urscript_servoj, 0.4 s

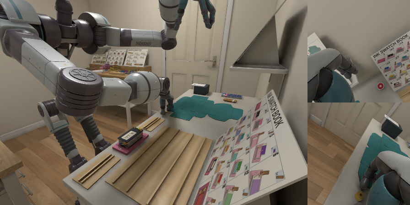R joints 89 6 -97 94 64 -45 3, 494 329 1, 0 0 -100, 0 100 0, 19, tips 24 31 134, 26 85 135, 9 54 93. L joints 102 53 -46 118 68 -105 51, 660 240 496, 0 0 -100, -100 0 0, 119, tips 22 14 152, 30 -130 154, 6 -130 154. Torso joints 483. Base. Camera 906 -455 412, -51 78 -36, 84 54 -2
servoj([1.5547, 0.1011, -1.7012, 1.6491, 1.1219, -0.7936, 0.0456]) # right
rq_move(215) # right
set_thumb([0.024, 0.031, 0.134]) # right
set_index([0.026, 0.085, 0.135]) # right
set_middle([0.009, 0.054, 0.093]) # right
servoj([1.7886, 0.9170, -0.7962, 2.0521, 1.1829, -1.8336, 0.8959]) # left
rq_move(0) # left
set_thumb([0.022, 0.014, 0.152]) # left
set_index([0.030, -0.130, 0.154]) # left
set_middle([0.006, -0.130, 0.154]) # left
set_torso([0.483])
set_base([0.000, 0.000, 0.0000])

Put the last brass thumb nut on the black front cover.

servoj([1.5510, 0.1004, -1.7029, 1.6448, 1.1199, -0.7904, 0.0428]) # right
rq_move(222) # right
set_thumb([0.024, 0.035, 0.134]) # right
set_index([0.026, 0.082, 0.136]) # right
